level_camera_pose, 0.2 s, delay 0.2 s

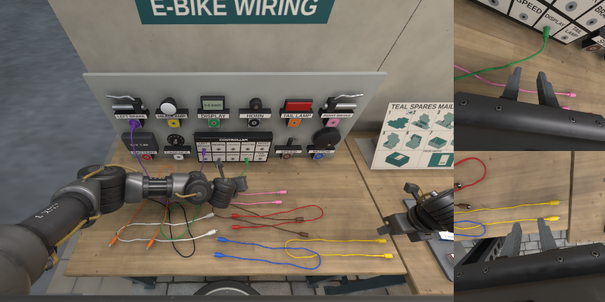R 489 641 199, -2 99 10, 99 1 10, 28. L 40 712 416, 28 73 63, 95 -32 -4, 28. Base. Head 0 52. Camera 1595, 0 78 62, 100 0 0
R622660300498599510599501510028 L510678354528573563595468496028 B500500500 E500500

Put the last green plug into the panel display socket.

R622660300499599510599500510028 L487678335520578560598485486028
